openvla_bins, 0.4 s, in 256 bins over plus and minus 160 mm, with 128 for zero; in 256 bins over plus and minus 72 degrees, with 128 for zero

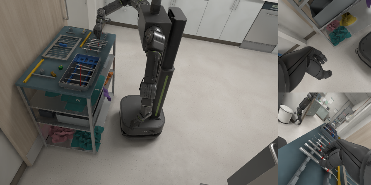R -344 -475 1666, -14 81 57, -10 56 -82, 12, tips 12 27 105, 20 52 106, 6 52 105, -8 33 55, -17 32 50. L -24 267 1516, 14 66 74, 98 -19 -2, 30, tips 13 -18 105, 18 -61 105, 3 -60 105, -10 -61 102, -23 -62 92. Base. Camera 1807, 11 -69 -72

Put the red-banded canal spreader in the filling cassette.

126 136 138 128 128 128 38 128 128 128 128 128 128 128 128 128 128 128 128 128 128 128 128 128 128 128 128 128 94 128 128 128 128 128 128 128 128 128 128 128 128 128 128 128 128 128 128
